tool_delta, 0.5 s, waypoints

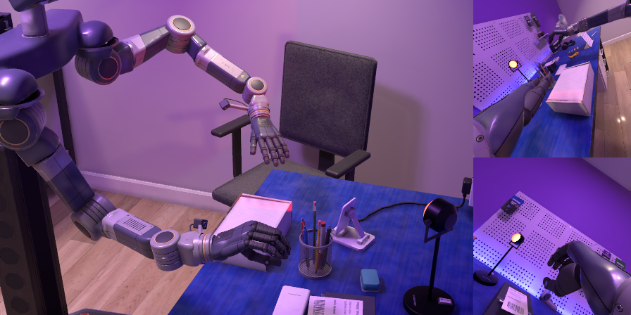R 73 768 1087, 87 47 -15, 46 -88 -9, 24, tips 15 27 124, 21 66 125, 4 67 125, -13 67 122, -28 69 109. L 49 836 1627, -4 95 -32, -28 30 91, 29, tips 55 -104 74, 27 -144 97, 4 -153 102, -18 -145 97, -39 -123 85. Base. Camera 1722, -1 45 90, 100 2 0

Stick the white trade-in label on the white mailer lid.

R500500500500500500501t500499500i500501500m500500500l500501500 L500510508491489514499t500500500i500500500m500501501r500500500l500500500 B500500500
